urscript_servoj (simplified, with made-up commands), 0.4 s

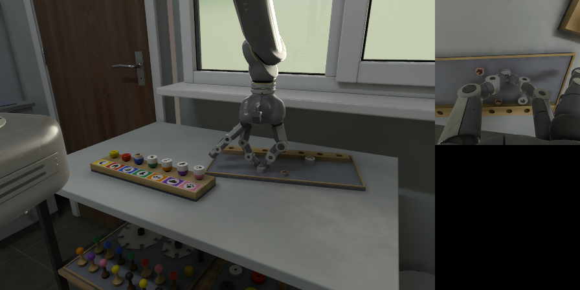R joints 41 51 21 91 -37 49 -109, 600 -267 44, 0 0 -100, 6 100 0, 5, tips 0 -16 176, 30 125 157, 0 13 179, -30 125 157. Torso joints 768. Base. Camera -116 -360 351, 90 27 -35, 28 -96 -2
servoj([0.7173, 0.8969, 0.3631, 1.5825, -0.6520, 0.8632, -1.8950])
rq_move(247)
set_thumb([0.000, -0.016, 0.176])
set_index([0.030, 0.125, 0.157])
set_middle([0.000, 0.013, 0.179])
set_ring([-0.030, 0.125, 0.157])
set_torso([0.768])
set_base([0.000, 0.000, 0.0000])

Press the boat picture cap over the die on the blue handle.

servoj([0.7216, 0.8651, 0.3782, 1.6051, -0.6549, 0.8780, -1.8883])
rq_move(255)
set_thumb([0.000, 0.010, 0.163])
set_index([0.030, 0.118, 0.163])
set_middle([0.000, -0.026, 0.155])
set_ring([-0.030, 0.119, 0.162])
set_base([0.000, 0.000, 0.0001])
